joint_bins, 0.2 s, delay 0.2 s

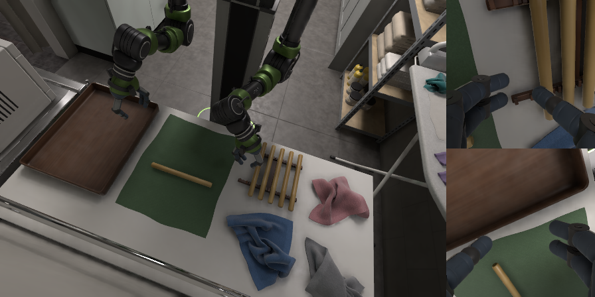R joints -3 -2 124 -15 -84 -160, 481 -227 999, 0 0 -100, -94 35 0, 60, tips 0 -39 145, 12 38 147, -12 38 147. L joints -17 3 102 -53 -100 -101, 493 213 924, 7 20 -98, 27 94 21, 24, tips 0 21 145, 12 -20 147, -12 -20 147. Torso joints 709. Base. Camera 864 177 1628, -48 -8 -87, -32 94 9

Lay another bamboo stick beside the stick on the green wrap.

128 128 128 128 128 128 121 128 128 128 128 128 128 128 128 128 134 128 120 129 125 142 49 128 128 128 128 128 128 128 128 128 128 128 128 128
